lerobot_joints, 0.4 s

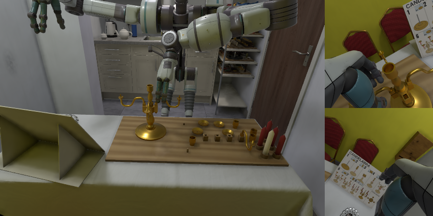R joints 32 97 14 114 89 -73 26, 604 -509 486, 0 0 -100, 100 0 0, 119, tips 21 -14 152, 30 130 154, 6 130 155. L joints 124 29 -110 126 48 -80 113, 614 -32 204, 1 -8 -100, -99 -12 0, 35, tips 21 -30 153, 34 -85 154, 9 -86 154. Torso joints 453. Base. Camera 1419 96 565, -88 -14 -46, -16 99 1
{"right_j1.pos": 32.4, "right_j2.pos": 96.9, "right_j3.pos": 14.3, "right_j4.pos": 113.5, "right_j5.pos": 89.1, "right_j6.pos": -72.8, "right_j7.pos": 26.3, "right_grip.pos": 100, "right_thumb_x.pos": 21.3, "right_thumb_y.pos": -13.6, "right_thumb_z.pos": 151.9, "right_index_x.pos": 30.0, "right_index_y.pos": 129.6, "right_index_z.pos": 153.6, "right_middle_x.pos": 5.7, "right_middle_y.pos": 130.3, "right_middle_z.pos": 154.5, "left_j1.pos": 123.6, "left_j2.pos": 29.5, "left_j3.pos": -109.6, "left_j4.pos": 125.6, "left_j5.pos": 48.5, "left_j6.pos": -80.3, "left_j7.pos": 112.9, "left_grip.pos": 29, "left_thumb_x.pos": 20.9, "left_thumb_y.pos": -30.3, "left_thumb_z.pos": 152.9, "left_index_x.pos": 33.8, "left_index_y.pos": -85.2, "left_index_z.pos": 154.4, "left_middle_x.pos": 8.9, "left_middle_y.pos": -85.7, "left_middle_z.pos": 154.0, "t1.pos": 453.2, "forward.pos": 0.0, "left.pos": 0.0, "turn_left.pos": 0.0}

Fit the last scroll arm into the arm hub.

{"right_j1.pos": 32.7, "right_j2.pos": 97.5, "right_j3.pos": 14.8, "right_j4.pos": 113.4, "right_j5.pos": 89.7, "right_j6.pos": -72.9, "right_j7.pos": 26.3, "right_grip.pos": 100, "right_thumb_x.pos": 21.2, "right_thumb_y.pos": -13.5, "right_thumb_z.pos": 151.9, "right_index_x.pos": 30.0, "right_index_y.pos": 129.5, "right_index_z.pos": 153.6, "right_middle_x.pos": 5.7, "right_middle_y.pos": 130.2, "right_middle_z.pos": 154.5, "left_j1.pos": 128.6, "left_j2.pos": 33.8, "left_j3.pos": -108.1, "left_j4.pos": 127.7, "left_j5.pos": 54.6, "left_j6.pos": -82.5, "left_j7.pos": 112.3, "left_grip.pos": 29, "left_thumb_x.pos": 21.0, "left_thumb_y.pos": -30.0, "left_thumb_z.pos": 152.9, "left_index_x.pos": 33.7, "left_index_y.pos": -85.3, "left_index_z.pos": 154.4, "left_middle_x.pos": 8.8, "left_middle_y.pos": -85.8, "left_middle_z.pos": 154.0, "t1.pos": 448.2, "forward.pos": 0.1, "left.pos": 0.1, "turn_left.pos": 0.0}
